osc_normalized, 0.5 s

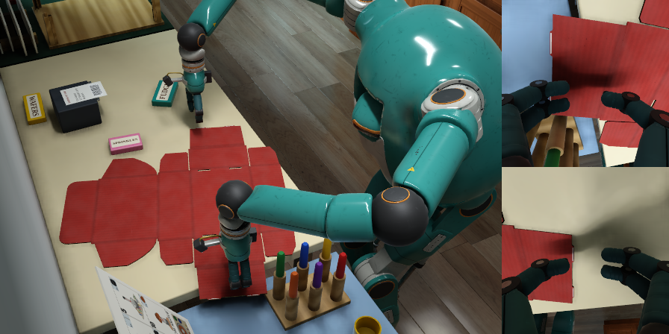R 519 -272 31, 1 10 -100, -1 -100 -10, 35, tips 0 -27 129, 12 26 130, -12 26 130. L 524 279 30, -1 -9 -100, -1 -100 9, 35, tips 0 27 129, 12 -26 130, -12 -26 130. Base. Camera 672 1051 1039, -17 -72 -67, -98 22 1

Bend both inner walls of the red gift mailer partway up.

[-0.192, 0.215, -0.072, -0.002, 0.024, -0.155, 0.44, 0.000, 0.000, 0.000, 0.000, 0.000, 0.000, 0.000, 0.000, 0.000, 0.116, 0.181, -0.076, -0.003, 0.015, -0.146, 0.44, 0.000, 0.000, 0.000, 0.000, 0.000, 0.000, 0.000, 0.000, 0.000, 0.000, 0.000, 0.000]
